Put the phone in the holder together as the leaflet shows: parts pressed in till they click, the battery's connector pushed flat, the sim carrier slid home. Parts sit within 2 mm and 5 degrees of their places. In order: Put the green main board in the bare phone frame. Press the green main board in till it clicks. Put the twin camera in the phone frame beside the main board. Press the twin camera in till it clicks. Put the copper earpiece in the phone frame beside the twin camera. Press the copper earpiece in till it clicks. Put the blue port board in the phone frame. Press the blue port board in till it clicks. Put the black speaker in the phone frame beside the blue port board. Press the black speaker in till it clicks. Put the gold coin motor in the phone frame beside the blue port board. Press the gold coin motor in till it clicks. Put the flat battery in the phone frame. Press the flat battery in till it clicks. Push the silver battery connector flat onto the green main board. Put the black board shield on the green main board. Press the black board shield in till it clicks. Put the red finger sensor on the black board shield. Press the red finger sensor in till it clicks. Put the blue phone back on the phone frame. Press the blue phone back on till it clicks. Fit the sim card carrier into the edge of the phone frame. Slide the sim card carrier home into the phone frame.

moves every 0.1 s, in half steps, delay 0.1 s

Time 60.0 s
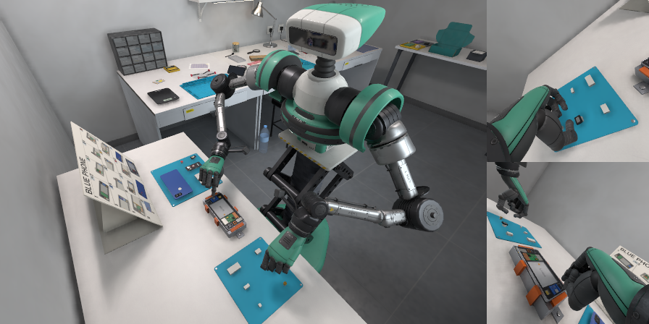C540 R472662398486581443479442422000t521544580i518548625m506544574r490540566l478539560e476615525 L525667333496600497573506568011t517472606i517435607m506457574r490459566l478461559e629636356

hold
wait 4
R500500500
R498500501
hold
hold
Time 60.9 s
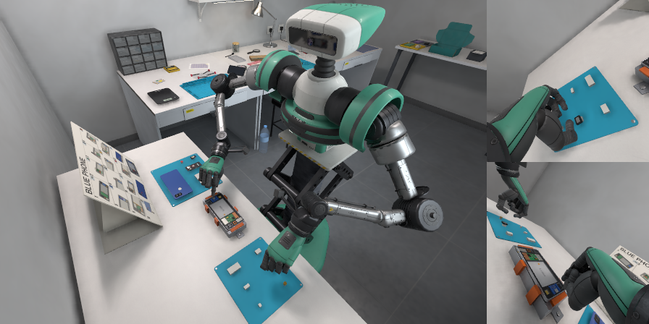C540 R471663398486581443479442422000t521544580i518548625m506544574r490540566l478539560e476615525 L525667333496600496573506569011t517472606i517435607m506457574r490459566l478461559e629637356

hold
R501510502
R501522502
R501526502503502501500
R501526502
R503528501
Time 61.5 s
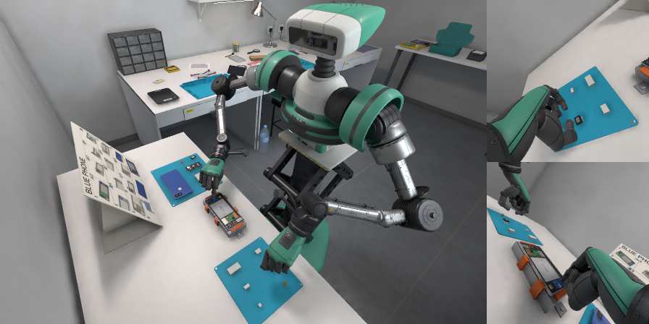C540 R471666398485582444479442421000t521544580i518548625m506544574r490540566l478539560e477617525 L525667333496600496573506569011t517472606i517435607m506457574r490459566l478461559e629637356

R500532500
R500534500
R501544502 L500506500
R499544498i500497499 L497530499502500499500
R498538496 L496550496
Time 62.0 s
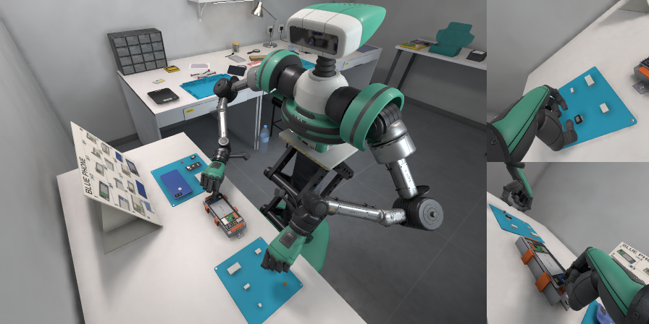C540 R472670399484580443480440422000t521544580i517552626m506544574r490540566l478539560e479620525 L525667334496600496573506568011t517472606i517435607m506457574r490459566l478461559e629636356

R495516494 L496548493
R495492494 L496534496
R497470495i501493498 L496518497
R499456498i501494498 L500508500
R501464502i500499500
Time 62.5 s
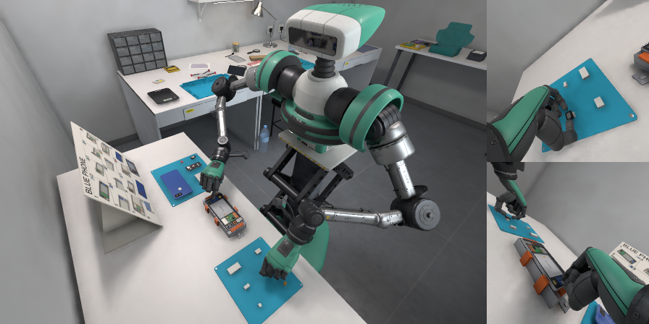C540 R472668398485582444479442421000t521544580i517548624m506544574r490540566l478539560e477617525 L524677333496600497573505569011t517472606i517435607m506457574r490459566l478461559e629639359

Ri500501500
Ri500502501
hold
Lt500495500i500505500
hold
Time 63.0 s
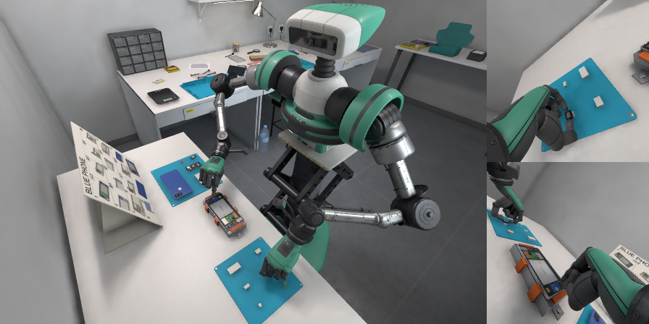C540 R472663398485582444479442421000t521544580i518547624m506544574r490540566l478539560e476615525 L525677333496600497573505569011t517472606i517435607m506457574r490459566l478461559e630638359

Li500505500
Lt500498500i500505500
Lt500501499i500502499
Lt501499498i501503498m500500497r500500497l501500498
hold
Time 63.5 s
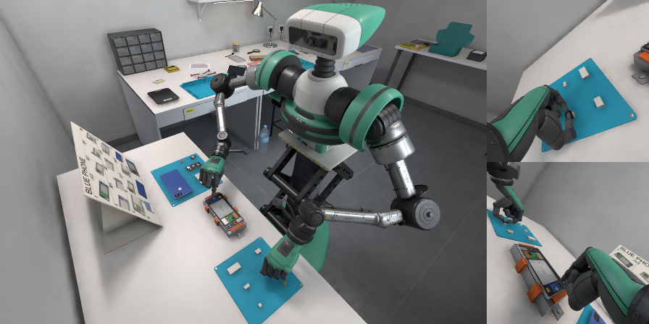C540 R472663398485582444479442421000t521544580i518547624m506544574r490540566l478539560e476615525 L525677333496600497573505569005t517468607i518439608m506457574r490459566l478461559e630638359

Lt501496498i501504498m500500497r500500497l501500497
Lt500496498m500500497r500500497
Lm500500497l500500498
Lm500500497r499500497l500500498
hold
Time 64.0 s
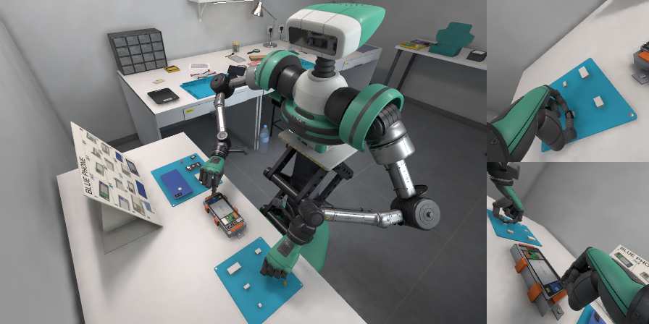C540 R472663398485582444479442421000t521544580i518547624m506544574r490540566l478539560e476615525 L525677333496600497573505569005t518468606i518439608m506456569r491459561l479461555e630638359

Lm500500497r500499498l500499498
R490498516 L500496500
R473494545 L500488500
R462490566 L496468502m500499499r500499498l500499499
R458490573 L495444507500504500500
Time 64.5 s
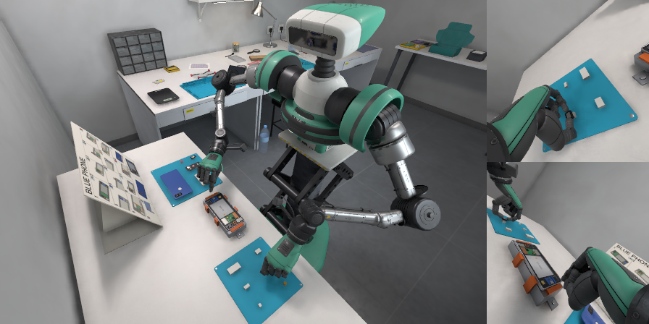C540 R468662404485582444479442421000t521544580i518547624m506544574r490540566l478539560e477612529 L525675333496600497573505569005t518468606i518439608m506456565r490459559l479459553e630638359

R460492567 L488444515499512498500
R465492558 L479466524499520498500
R468494552 L471486531502526499500
R479498538502500499500 L464494536503530501500
L461498542501534502500
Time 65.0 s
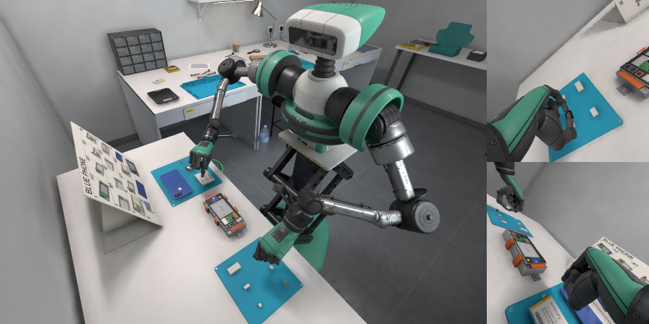C540 R458660421485582444479442421000t521544580i518547624m506544574r490540566l478539560e485602543 L518665340496600498584504553006t518468606i518439608m506456564r490458557l478459552e624637354

R496498502 L458500546500538500500
L458500546500538500500
L456498547501538502500
L456500547503538501500
L458500546502538499500
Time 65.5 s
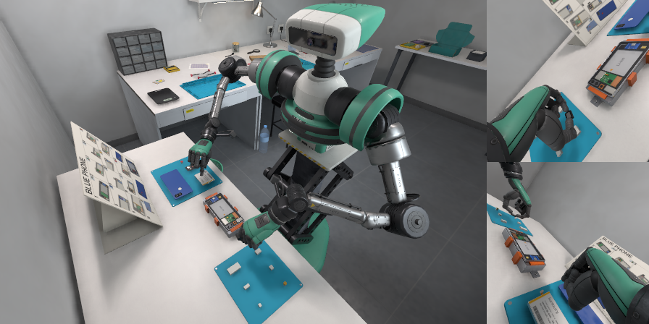C540 R458660421485582444479442421000t521544580i518547624m506544574r490540566l478539560e485601543 L508665352495600499597505524006t518468606i518439608m506456564r490458557l478459552e617638352

L458498546501538502500
L458498546501538502500
L456500547501538502500
L456500547500538500500
L458500546502536499500
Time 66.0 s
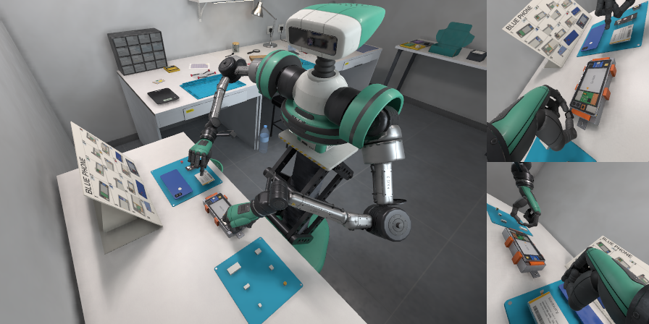C540 R458660422485582444479442421000t521544580i518547624m506544574r490540566l478539560e485601543 L496665364495600501599505488006t518468606i518439608m506456564r490458557l478459552e605640351

L458498546503536501500
L456498547501538502500
L456498547501538502500
L458498546500538500500
L458500546500538500500
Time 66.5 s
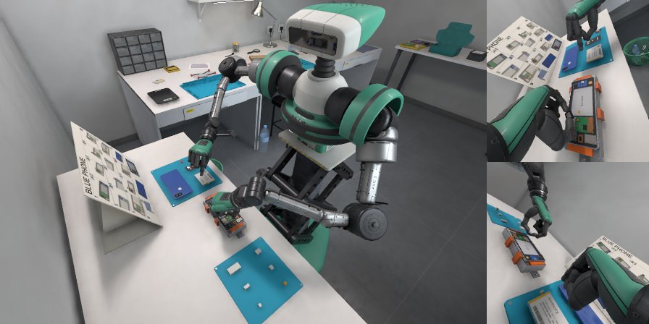C540 R458660422485582444479442421000t521544580i518547624m506544574r490540566l478539560e485601543 L484665377496600503589505455006t518468606i518439608m506456564r490458557l478459552e589640352

L456500545501538502500
L456498545501538502500
L458498546500536500500
L461508542500534500500
L467520537502530499500
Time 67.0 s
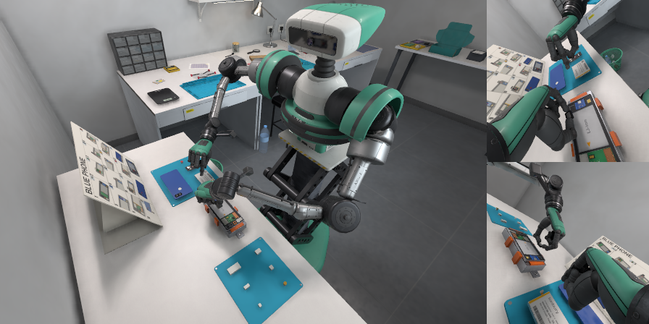C540 R458660422485582444479442421000t521544580i518547624m506544574r490540566l478539560e485601543 L473665390497600504568505426006t518468606i518439608m506456564r490458557l478459552e571637356

L479518524501520502500
hold
hold
Lt499497498
hold
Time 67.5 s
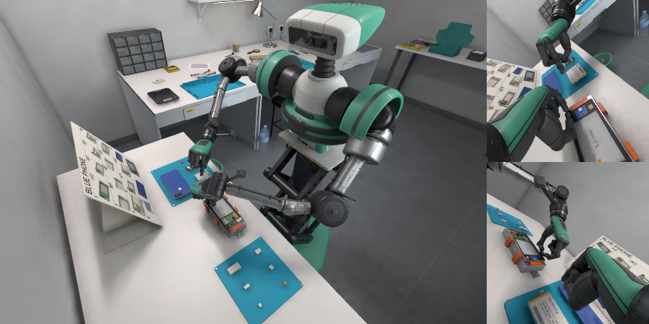C540 R458660421485582444479442421000t521544580i518547624m506544574r490540566l478539560e485601543 L469668394497600505558506419006t518468606i518439608m506456564r490458557l478459552e564636360

hold
hold
L497510499500502496500
L495518498500506491500
L496518500
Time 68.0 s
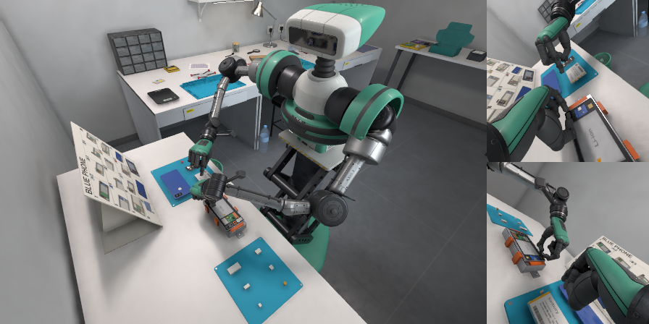C540 R458660421485582444479442421000t521544580i518547624m506544574r490540566l478539560e485601543 L469669394499600505557505418006t517468606i518439608m506456564r490458557l478459552e563635360

L500512500t500498499i500504499
L502506499t500499500i500501500
Lt500501500i500499500
Lt500502500
Lt500503500i500497500
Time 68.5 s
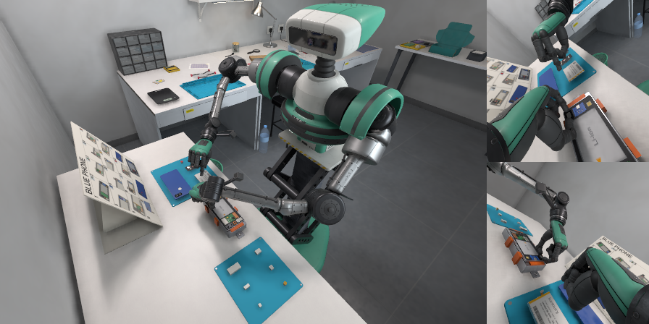C540 R458660421485582444479442421000t521544580i518547624m506544574r490540566l478539560e485601543 L468672394501600505556504417006t518468606i518439608m506456564r490458557l478459552e561635361

Li500496500m500501504r500501502l500502502
Lm500501505l500501504
hold
Lr500500502
hold
Lr500500502
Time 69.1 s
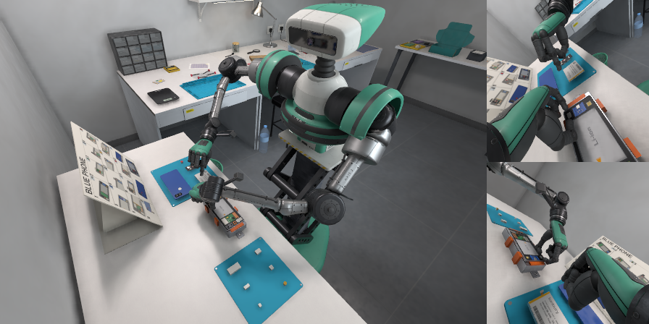C540 R458660421485582444479442421000t521544580i518547624m506544574r490540566l478539560e485601543 L468672394501600505556504417010t518471607i518435608m506457569r490459561l478460556e561635361

hold
hold
L503478496t500499500i499501500m500500505r500501505l501501504
R503500496 L509458491t500493497i500506497m500500504r500501503l501501502
R509498478 L522464478t501486493i502513493m500499500r499500500l501500499
R514496457497498499500 L533484463t500500501i500501501m500500501r500500501l500500501
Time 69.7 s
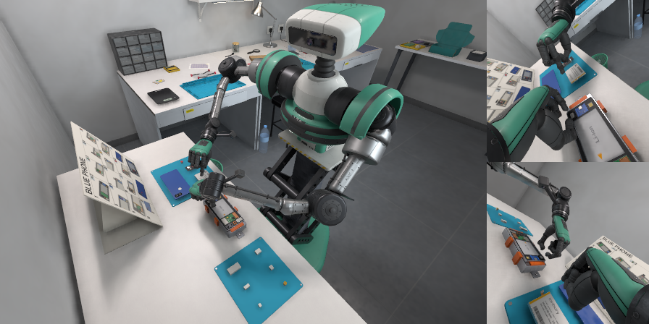C540 R458660421485582444479442421000t521544580i518547624m506544574r490540566l478539560e485602543 L470666392500600505556504417004t518467605i518439606m506457573r490460565l479461558e562634360

R517496444 L538494456t500500501i500501501m500500501r500500501l500500501
R523500435 L545496448t500506503i499495503m500500502r500500502
R526500419 L558496437t500503501l500500501
R529504416 L566496426501500502500
R526510424 L568496423i500499501
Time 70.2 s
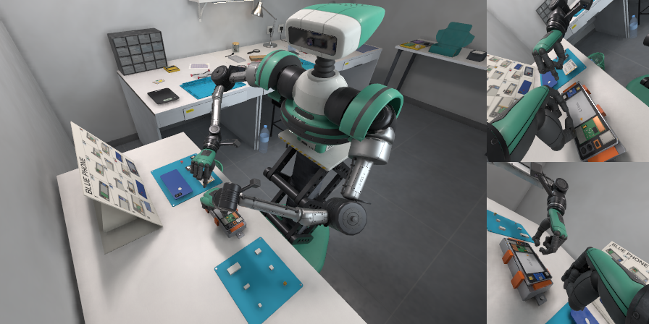C540 R464660403486581444479442421000t521544580i518547624m506544574r490540566l478539560e477608531 L482665378500600505556504417005t518467606i518439607m506456574r490460566l478461559e573635352

R519512448 L569496425
R508506476 L569496425
L568496425500498500500
L568496425
L569496425
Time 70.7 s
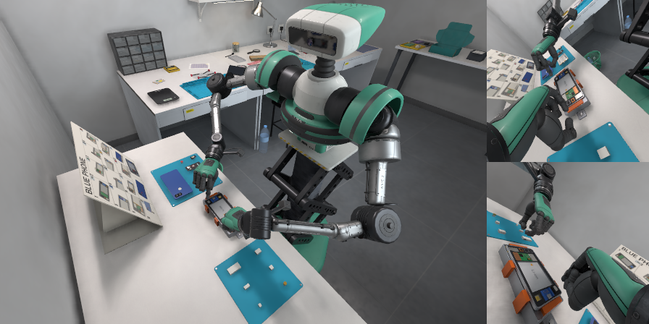C540 R467662394486582444479442421000t521544580i518547624m506544574r490540566l478539560e472613521 L501664357498600505557505418006t518468606i518438608m506456574r490460566l478461560e592633345

L568496423500500500500e559472479
L567498424
L564502427
L560508434500500500500
L558510437
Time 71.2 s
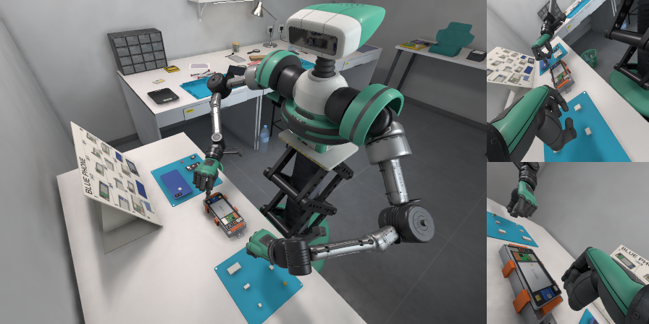C540 R467662394486582444479442421000t521544580i518547624m506544574r490540566l478539560e473613521 L519664337498600505557505418006t518468606i518438608m506456574r490460566l478461560e607627340

L556512438
L556512438500498500500
L544508451
L521504476
hold
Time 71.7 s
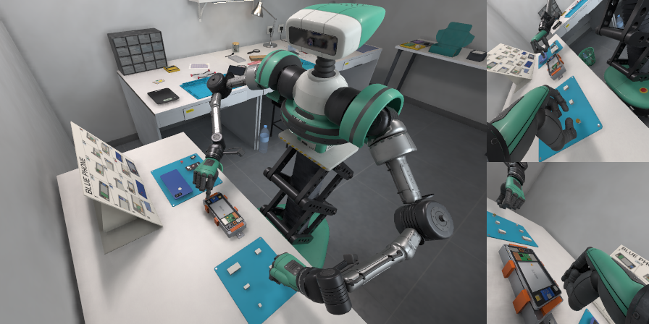C540 R467662394486582444479442421000t521544580i518547624m506544574r490540566l478539560e473613521 L532667322497600505558506419006t518468606i518438608m506456574r490460566l478461560e616622339

hold
hold
hold
hold
hold
R501520502
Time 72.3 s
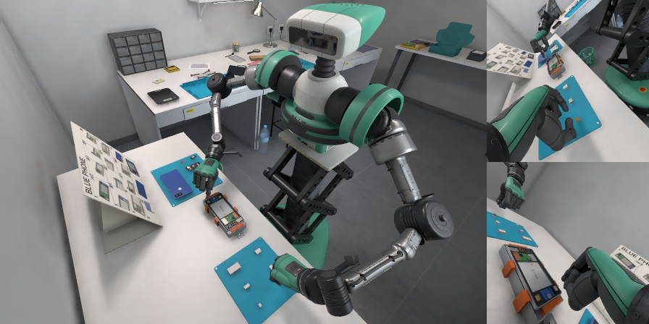C540 R467662394486582444479442421000t521544580i518547624m506544574r490540566l478539560e473613521 L532667322497600505558506419006t518468606i518438608m506456574r490460566l478461560e616622339

R503540501501500502500
R503542501
R500536500
R500534500
R501542502 L500502500
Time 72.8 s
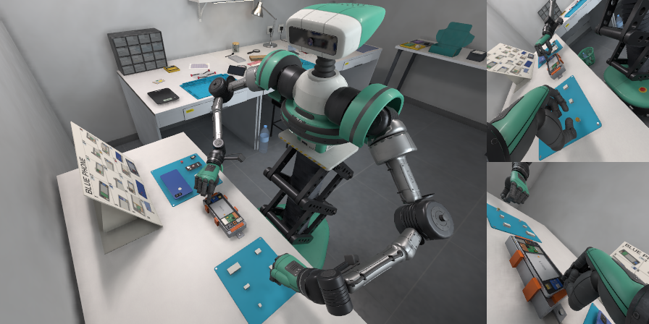C540 R467669394485581443480441422000t521544580i517549625m506544574r490540566l478539560e475618520 L532667322497600505558506419006t518468606i518438608m506456574r490460566l478461560e616622339

R500544500 L497516499500502500500
R498538496i500497499 L492530497
R496516493 L491536496499502503500
R495492494i501494498 L492536497
R497470495 L495530498
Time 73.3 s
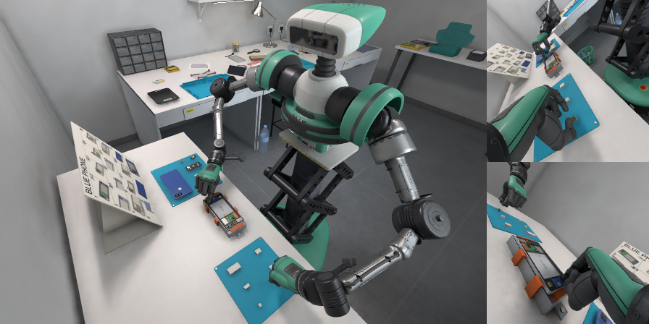C540 R467669394485581444480442421000t521544580i517548625m506544574r490540566l478539560e474617520 L531673323496600504557506418006t518468606i518438608m506456574r490460566l478461560e615625340

R499454498i500497499 L498522501
R501464502 L501514502
R504486503i500501500 L503508501
Ri500502501 L500504500
hold
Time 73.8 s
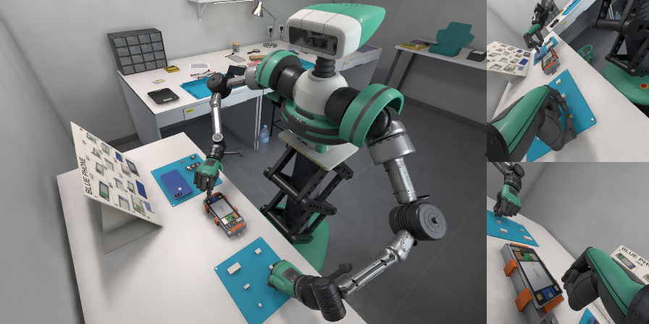C540 R467663394485582444480442421000t521544580i518545624m506544574r490540566l478539560e472612521 L531677322496600504557506418006t518468606i518438608m506456574r490460566l478461560e614626341

hold
Lt500498500i500503500
Lt499495500i500505500
Lt500496500i501505500
Lt500497500i501505500
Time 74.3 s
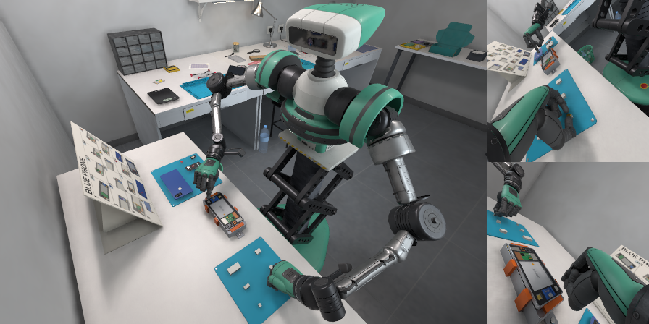C540 R467663394485582444480442421000t521544580i518547624m506544574r490540566l478539560e472612521 L531677323496600504557506418001t517465606i518442608m506456574r490460566l478461560e614626341

Li500505500
Lt500501499i500502498
Lt501499498i501503497m500500497r500500497l501500498
hold
Lt500496498i500503499m500500497r500500497l501500497
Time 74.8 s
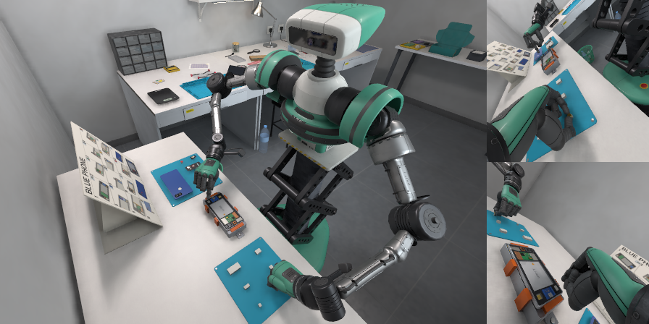C540 R467663394485582444480442421000t521544580i518547624m506544574r490540566l478539560e472612521 L531677322496600504557506418000t518465606i519445607m507456572r490460564l479461559e614626341

Lt500496499m500500497r500500497
Lm500500497r500500497l500500498
Lm500500497r500500497l500500498
Lm500500497l500500498
hold
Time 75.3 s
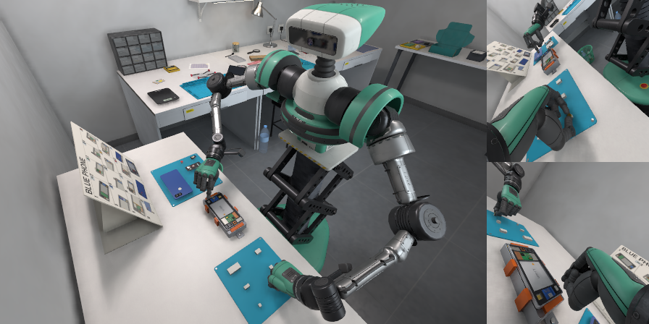C540 R467663394485582444480442421000t521544580i518547624m506544574r490540566l478539560e472612521 L531677322496600504557506418000t518465606i519445608m507456566r490460560l479460554e614626341

Lm500499498r500499498l500499498
R496498506 L500500500
R487496536 L500492500
R478492567 L501482502m500500499r499498499l500499499
R474492585 L498458505
R474492585500502500500 L494442510
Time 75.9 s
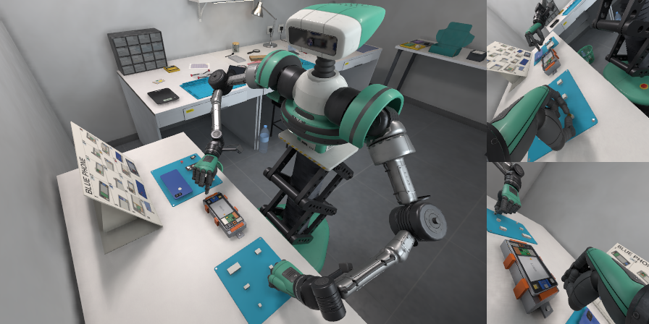C540 R465662401485582444480442421000t521544580i518547624m506544574r490540566l478539560e475609528 L531676322496600504557506418000t518465606i519445608m507455565r490459558l478459552e615625341

R476494577 L481452525
R478496567 L471476544
R481498555501500497500 L460490558
R490498530 L452494569
L445498582
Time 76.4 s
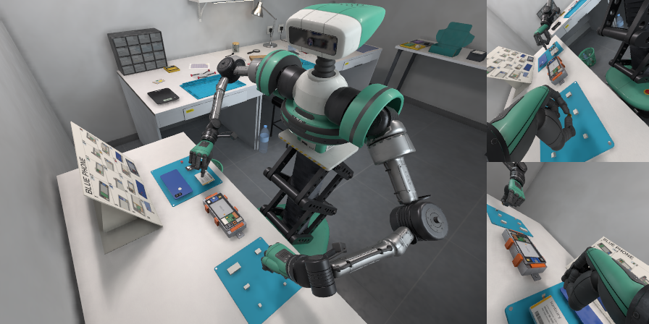C540 R459660421485582444479442421000t521544580i518547624m506544574r490540566l478539560e484600542 L525666331496600504557506418000t518465606i519445608m507455564r490458557l478459552e614625340

L444500584
R499500498 L442500585501498502500
L442500585
L444498584e456518511
L444498584
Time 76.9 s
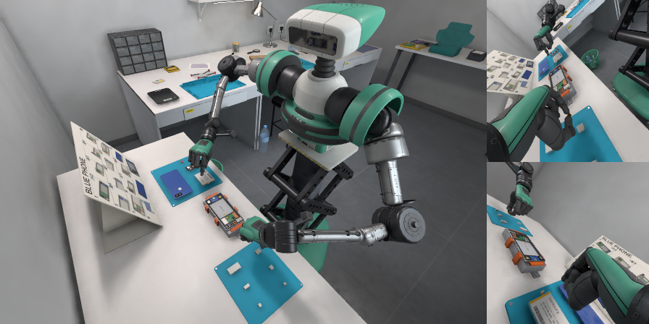C540 R458660422485582444479442421000t521544580i518547624m506544574r490540566l478539560e484600543 L510666354496600504558506418000t518465606i519445608m507455564r490458557l478459552e604632343

L443500583
L444500584
L444500584
L442500585501498502500
L443500583
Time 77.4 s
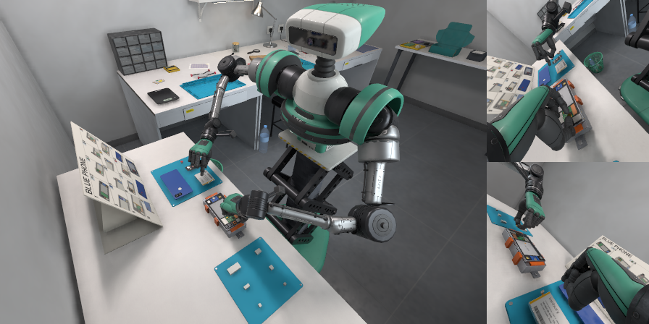C540 R458660422485582444478442421000t521544580i518547624m506544574r490540566l478539560e484600543 L493666379496600504558506418000t518465606i519445608m507455564r490458557l478459552e586637350

L443500583
L446502579
L456514567
L469520549
L484514526
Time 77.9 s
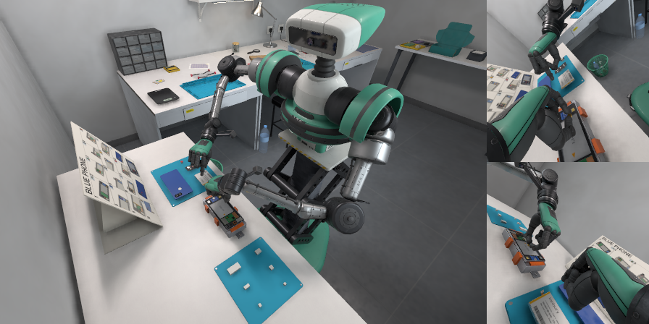C540 R458660422485582444478442421000t521544580i518547624m506544574r490540566l478539560e484600543 L480667398496600505558506419000t518465606i519445608m507455564r490458557l478459552e574639357

hold
hold
hold
hold
hold
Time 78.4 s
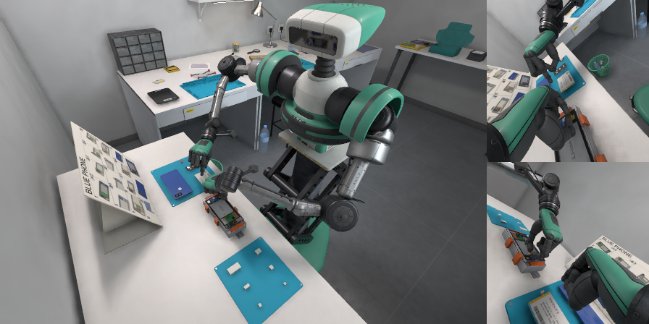C540 R458660422485582444478442421000t521544580i518547624m506544574r490540566l478539560e484600543 L478669401495600505558507419000t518465606i519445608m507455564r490458557l478459552e572640359

hold
L500508500500500504500
L498516501500500509500
L499516503502500508500
L500510500i500503499
L500506500t500499500i500501500
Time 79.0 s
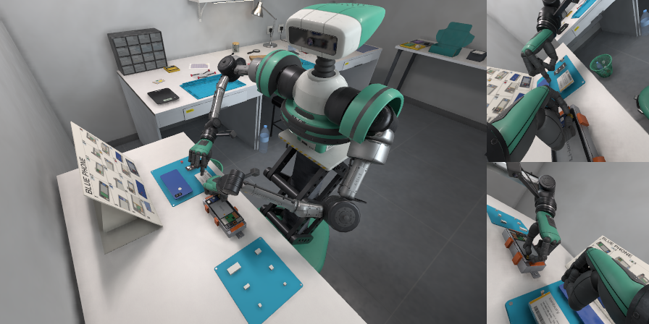C540 R458660422485582444478442421000t521544580i518547624m506544574r490540566l478539560e484600543 L478671401490599506558510419000t518465606i519445608m507455564r490458557l478459552e574641359

Lt500501500i500499500
Lt500502500
Lt500503500i500497500
Lt500503500i499496500
Lt500501500
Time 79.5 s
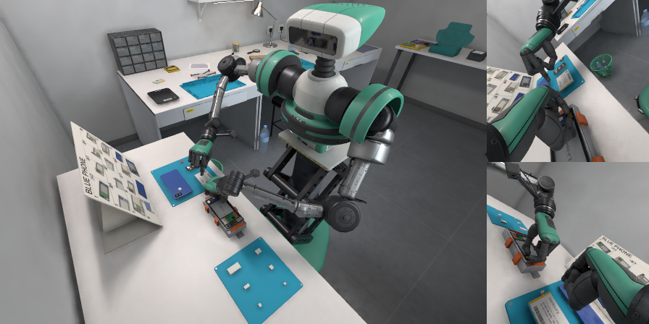C540 R458660422485582444478442421000t521544580i518547624m506544574r490540566l478539560e484600543 L478672401490599506558510419002t517467606i519444607m507455564r490458557l478459552e574642360

Li499496501
Li499496501
Li499496501
Li499495502
hold
Li499495502
hold
Li499494502
Ri499502500
Rt499500508i499510503m500500504 Li499494503
Rt498493528i498528505m499505522
Rt496469542i500544503m499523542
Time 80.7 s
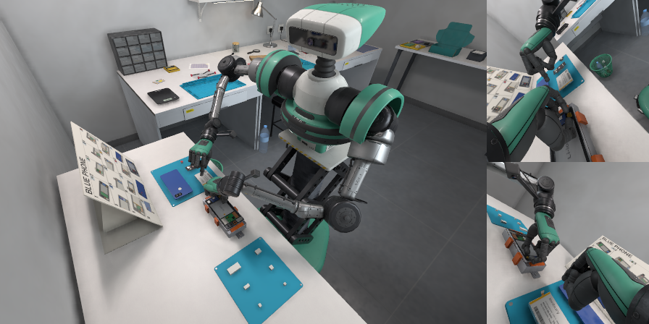C540 R458660421485582444479442421000t521544586i517553626m506543578r490540566l478539560e484600543 L478672401491599506558510419004t517467606i519442607m507455564r490458557l478459552e574642359

Rt495451533i505541499m500554543l501500500 Li498494503
Rt497457514i505530495m501551525 Li498493503
Rt498474500i503517496m501537506
Rt499488498i504509498m501516500
L497498504
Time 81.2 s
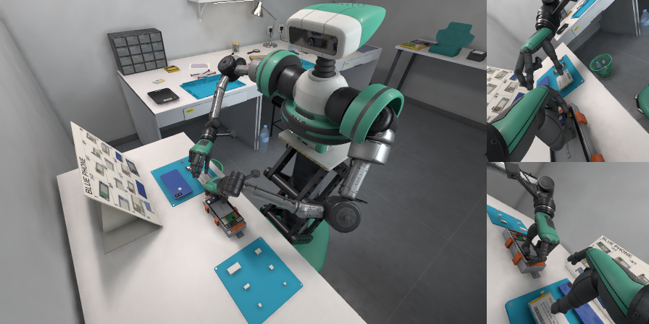C540 R458660421485582444479442421096t515492624i521603625m506602626r490540566l479539560e484600543 L478672401490599506558510419004t517467606i518442607m507455564r490458557l478459552e574642359

Rt500497499 Li498493504
hold
hold
Li498492503
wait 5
R497498504511488495500t500508501i500493501m500497499 L498478505501496502500
R493498508519478488500t500513501i500488501m500492499e503508501 L498460505503490505500
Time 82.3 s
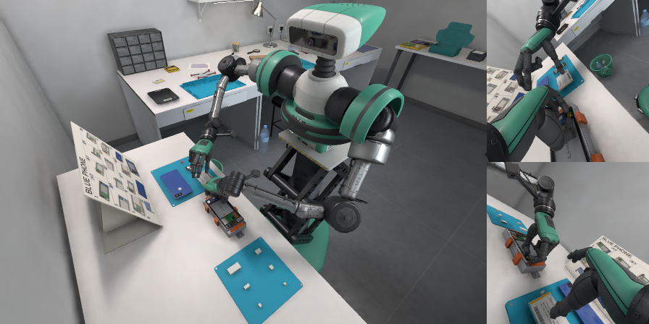C540 R458660422486582445479443421096t515488623i524605624m506606626r490540566l479539560e484600543 L478672401490599506558510419004t517467606i518440608m507455564r490458557l478459552e574642359

R492496511522476486500t500514501i500486501m500489500e504518498 L500464500505480511500i500499499m500501503r500500502l500500502
R496500513524478486500t500507500i500494500m500487500 L505480497510474515500i501504497m500501506r500500504
R495498512526490485500t500504500i500496500m500494500 L508490498513470516500m500500506r500500504l501502503
R496500513529506486500m500495500 L506494499511470517500i500503499m500500506r500502506l500501503
R496504515526520489500 L506496499510470515500r500502504l500500503
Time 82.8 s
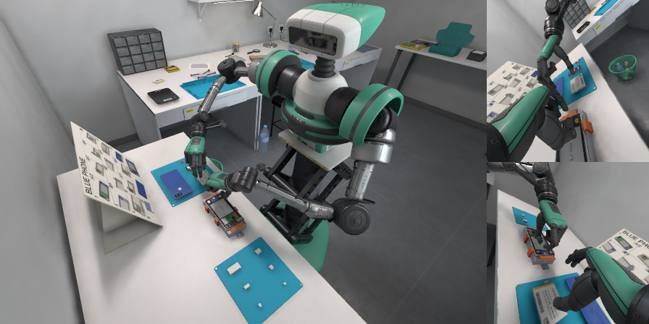C540 R457660425507594466484467407072t515504624i524590625m506591625r490540566l479539560e483601541 L478664401476596510573525437005t517467606i518438608m507456571r490459562l478460556e585646360

R496506515520530495500 L505496502511470517500i500501500r500501503l500500502
R497504513516534496500 L505498502511470517500m499500501r500500502
R499504512514536497500 L505498502511470517500l501500501
R498504510515536499500 L505498502511470517500m500500501l501500501
R498504510513536500500 L506498504511470517500
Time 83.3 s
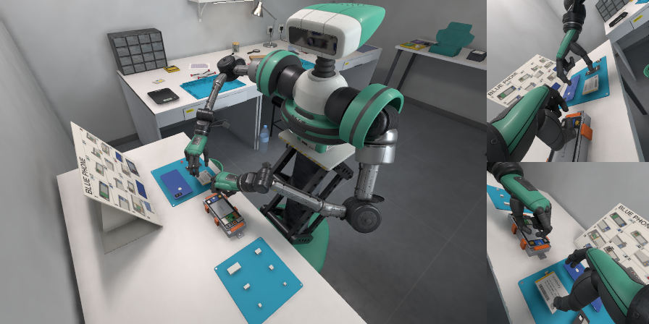C540 R457662429504598478459482411071t515504624i524590625m506589625r490540566l479539560e483599542 L479664401460591511582541460005t517467606i518439608m506457574r490460566l478460558e596651366

R498502510513536500500 L505498502511470517500l500501501
R498504510514536497500 L505498502511470517500
R496504511514536497500 L506498504508470516500
R496504511515534499500 L504498503508472516500
R498506510515534499500 L501500502505482511500
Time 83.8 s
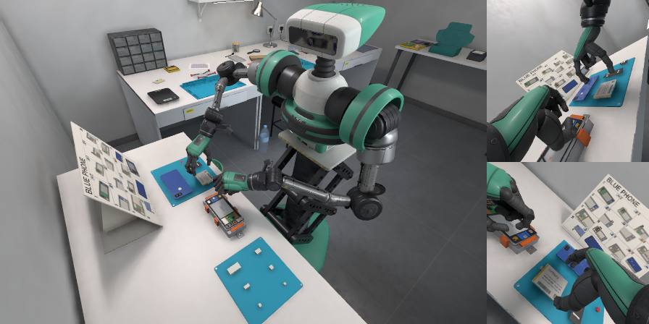C540 R456663432500600491432493427071t515504624i524590625m506589625r490540566l479539560e483604540 L480663401444583506582556488005t517467606i518439608m506457574r490460566l478461559e607657383

R498506510513532498500 L500500500
R498502505509520500500
hold
hold
hold
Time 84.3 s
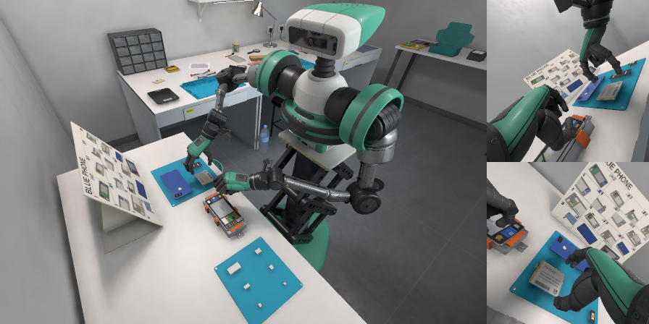C540 R456664434500600499419499441071t515504624i524590625m506589625r490540566l479539560e482611535 L480663401441581504581559494005t517467606i518439608m506457574r490460566l478461559e609658390

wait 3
Lt504498501i500497501m500500501
Lt524487502i498481509m499500514r500501504l501500501
Lt541471495i501447507m497471546r499491534l500501514
Lt541456482i506431492m497418543r494449553l493479540
Lt520449471i509449484m499400511r493405530l482437537
